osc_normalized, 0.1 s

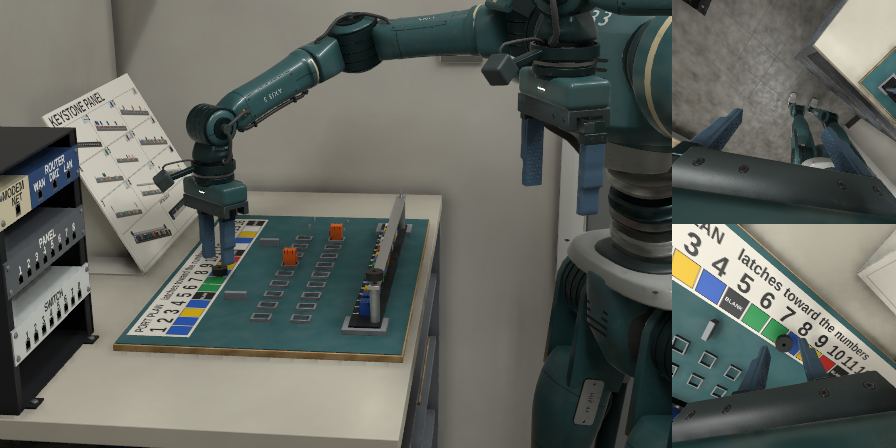R 537 -349 930, 0 0 -100, 42 -91 0, 40. L 292 297 1180, 0 0 -100, 0 -100 0, 110. Base. Camera 837 1287 1487, -28 -91 -30, -96 30 -2

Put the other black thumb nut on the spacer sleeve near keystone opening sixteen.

[0.001, 0.000, -0.044, 0.000, 0.000, 0.000, 0.28, 0.000, 0.000, 0.000, 0.000, 0.000, 0.000, -1.00, 0.000, 0.000, 0.000]
